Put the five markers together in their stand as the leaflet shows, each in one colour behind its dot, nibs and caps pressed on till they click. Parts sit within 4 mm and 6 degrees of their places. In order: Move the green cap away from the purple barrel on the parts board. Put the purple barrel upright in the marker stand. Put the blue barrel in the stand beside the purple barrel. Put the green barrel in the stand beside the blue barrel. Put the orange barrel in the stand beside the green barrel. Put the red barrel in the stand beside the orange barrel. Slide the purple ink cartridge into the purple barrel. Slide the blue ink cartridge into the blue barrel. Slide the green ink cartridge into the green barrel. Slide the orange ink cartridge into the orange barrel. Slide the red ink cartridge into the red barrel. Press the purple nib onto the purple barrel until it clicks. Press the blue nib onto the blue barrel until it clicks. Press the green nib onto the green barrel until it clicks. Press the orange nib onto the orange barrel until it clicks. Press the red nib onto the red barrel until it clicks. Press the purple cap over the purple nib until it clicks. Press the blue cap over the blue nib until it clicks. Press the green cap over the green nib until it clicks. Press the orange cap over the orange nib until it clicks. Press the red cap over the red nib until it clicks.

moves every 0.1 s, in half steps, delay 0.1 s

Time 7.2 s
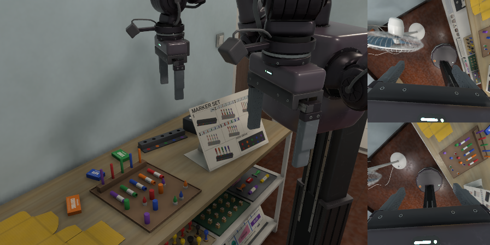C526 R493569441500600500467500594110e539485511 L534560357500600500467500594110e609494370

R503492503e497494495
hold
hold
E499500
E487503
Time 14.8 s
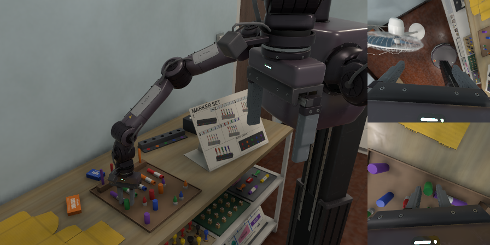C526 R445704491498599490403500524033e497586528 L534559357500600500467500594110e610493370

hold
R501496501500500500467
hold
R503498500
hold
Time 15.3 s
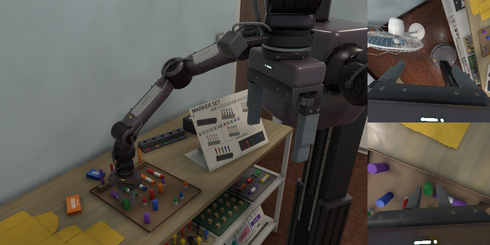C526 R445703491498599490403500524033e497586528 L534559357500600500467500594110e610493370

hold
hold
hold
hold
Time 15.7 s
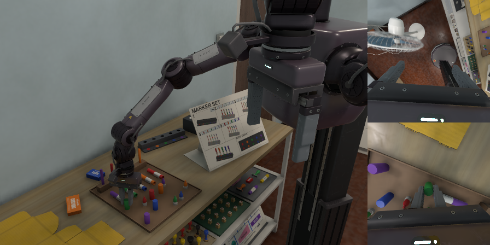C526 R445704491498599490403500524019e497586528 L534559357500600500467500594110e610493370

R501496501
R503480500
R506462497
R516450485
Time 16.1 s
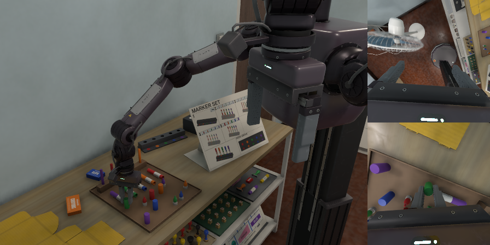C526 R445701491497599490403500524019e496585530 L534559357500600500467500594110e610493370

R528454475
R530496470
R525538474e501522465
R517548483
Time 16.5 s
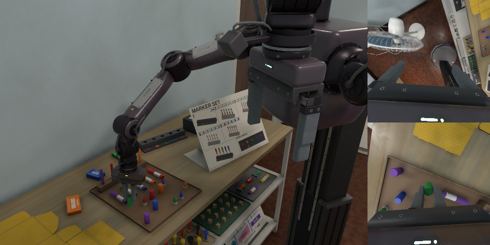C526 R451699485498599490403500524019e496582532 L535559357500600500467500594110e610493370

R506534495
R503518500
R503504503
hold
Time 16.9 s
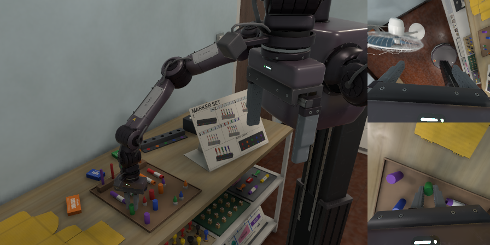C526 R451704484498599490403500524019e497585529 L534559357500600500467500594110e609493370

hold
hold
hold
R501498501500500500513
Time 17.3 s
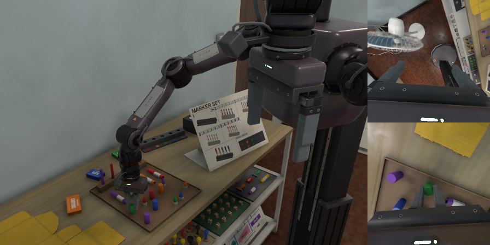C526 R451703484498599490403500524019e497585529 L534559357500600500467500594110e610493370

hold
hold
hold
hold
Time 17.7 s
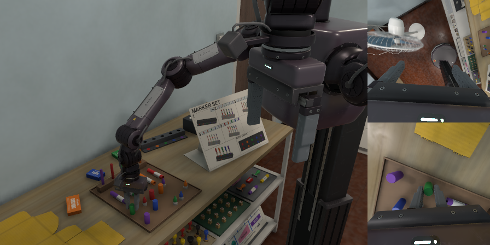C526 R451703484498599490403500524030e497585529 L534559357500600500467500594110e610493370

R503498500
R503482500
R503456500
R501422501
